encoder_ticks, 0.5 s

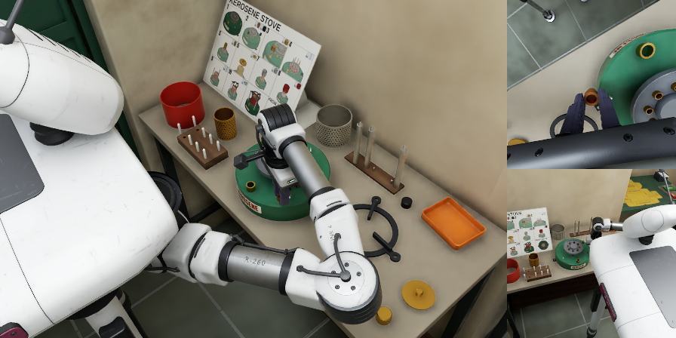R joints 63 96 -77 139 -76 94 -92, 547 37 923, 0 0 -100, 21 98 0, 21. Torso joints 587. Base. Camera 152 -546 1773, 34 59 -73, 82 -56 -8
2769,3143,1173,3627,1184,3116,1006,21,587,0,0,2048

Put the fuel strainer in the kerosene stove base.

2569,3218,1189,3600,1245,3073,1184,15,579,0,0,2048
